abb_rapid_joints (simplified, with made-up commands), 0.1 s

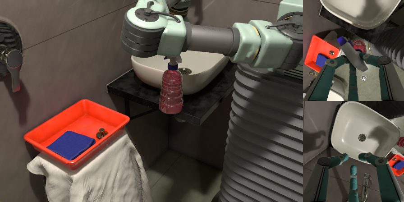R joints 119 22 -104 58 -112 128 79, 591 -197 1126, 0 0 -100, 0 100 0, 30, tips 0 -23 147, 20 12 147, -20 12 147. L joints 105 52 -87 132 128 -104 174, 409 195 997, 22 -11 -97, -48 -88 -1, 11, tips 0 24 146, 6 -6 144, -6 -5 143. Torso joints 306. Camera -185 1056 1482, 52 -66 -54, -79 -61 -1
T_ROB_R: MoveAbsJ [119.2,22.3,-104.1,57.6,-111.7,128.0,79.0], v10, fine, tool0;
T_ROB_R: g_MoveTo 30.2;
T_ROB_R: Set_thumb [0.0,-23.1,146.7];
T_ROB_R: Set_index [20.0,11.5,146.5];
T_ROB_R: Set_middle [-20.0,11.5,146.5];
T_ROB_L: MoveAbsJ [105.1,52.5,-87.0,131.8,128.1,-104.3,174.0], v10, fine, tool0;
T_ROB_L: g_MoveTo 11.3;
T_ROB_L: Set_thumb [0.0,24.3,145.9];
T_ROB_L: Set_index [5.9,-6.0,143.7];
T_ROB_L: Set_middle [-6.3,-5.5,143.4];
Set_torso [305.8];

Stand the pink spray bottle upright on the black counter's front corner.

T_ROB_R: g_MoveTo 30.4;
T_ROB_R: Set_thumb [0.0,-22.9,147.0];
T_ROB_R: Set_index [20.0,12.0,147.2];
T_ROB_R: Set_middle [-20.0,12.0,147.2];
T_ROB_L: MoveAbsJ [108.4,47.3,-89.1,138.2,127.8,-98.1,173.4], v300, fine, tool0;
T_ROB_L: g_MoveTo 19.3;
T_ROB_L: Set_thumb [0.0,-11.8,122.1];
T_ROB_L: Set_index [-7.0,20.0,125.9];
T_ROB_L: Set_middle [4.9,18.5,128.3];
